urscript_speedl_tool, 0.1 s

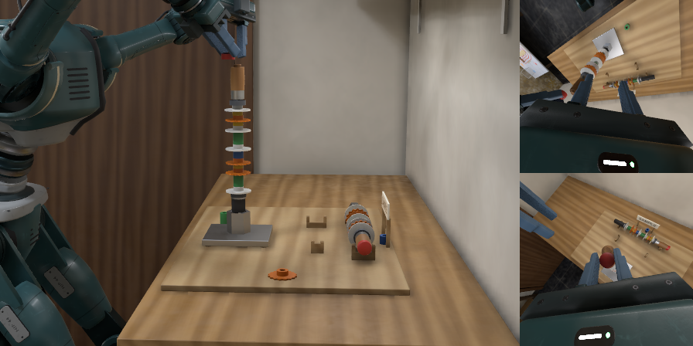R -66 35 1625, 53 71 47, 66 0 -75, 27. L -62 37 1777, 3 93 -36, 70 23 67, 46. Base. Camera 453, 0 18 98, 100 0 0

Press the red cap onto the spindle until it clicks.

speedl(in_tool([0.022, 0.006, 0.057, 0.00, 0.00, 0.00]), a=5) # right
rq_move(255) # right
speedl(in_tool([0.000, 0.000, 0.000, 0.00, 0.00, 0.00]), a=5) # left
rq_move(147) # left
set_base([0.000, 0.000, 0.00])
